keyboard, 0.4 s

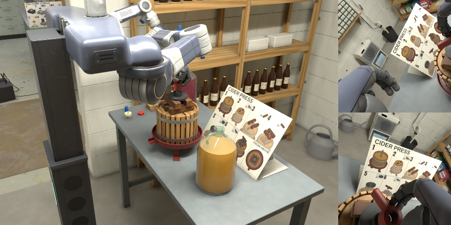R 41 512 1296, -6 99 9, 100 6 2, 31, tips 15 24 124, 24 70 125, 6 71 125, -10 43 56, -22 42 51. L -17 432 1518, 0 100 0, -98 0 21, 50, tips 15 -14 125, 24 -79 126, 7 -79 126, -10 -40 66, -21 -39 60. Base. Camera 1604, 0 46 89, 100 0 0

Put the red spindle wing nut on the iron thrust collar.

R> r3 x15 thumb 0 -4 1 index 0 2 1 middle 0 2 1
